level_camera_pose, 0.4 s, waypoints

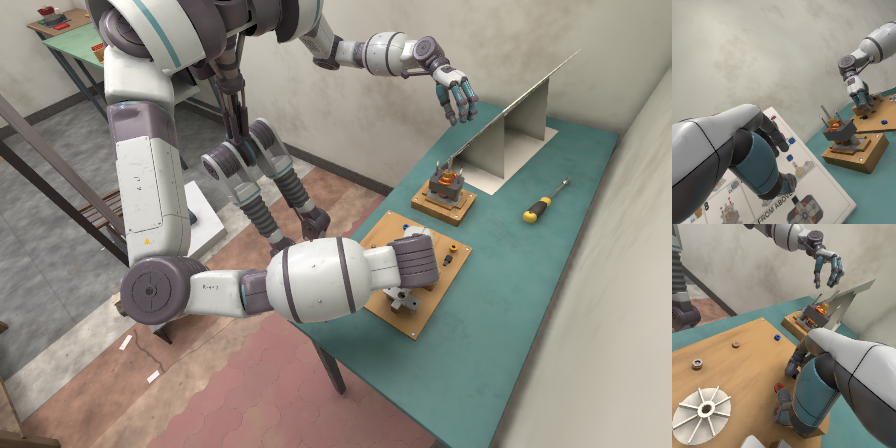R 110 697 444, 2 100 7, 40 -7 91, 13, tips 24 35 133, 26 82 135, 8 54 93. L 308 566 871, 22 79 -57, -27 61 74, 40, tips 21 -28 153, 30 -89 155, 6 -89 154. Base. Camera 1524, -9 76 65, 99 12 0
R527674361502600507540493591013t500500500i500500500m500500500 L577642468522579443473561574040t500500500i500500500m500500500 B500500500

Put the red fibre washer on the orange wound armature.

R527679361502600507540493591013 L577642468522579443473561574041
